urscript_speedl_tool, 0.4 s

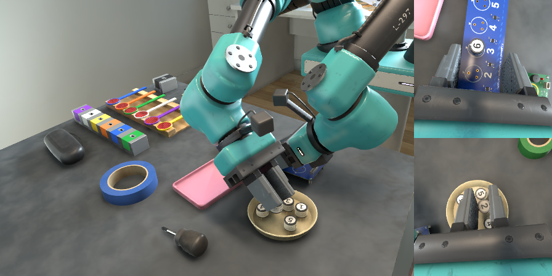R 67 367 405, 49 64 -59, -77 -1 -64, 18. L 104 407 576, -59 64 50, 65 1 76, 59. Camera 433, -6 52 85, 99 11 0

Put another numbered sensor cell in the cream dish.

speedl(in_tool([-0.019, 0.000, 0.016, 0.00, 0.00, 0.00]), a=5) # right
rq_move(230) # right
speedl(in_tool([0.017, 0.000, -0.013, 0.02, 0.00, 0.00]), a=5) # left
rq_move(55) # left
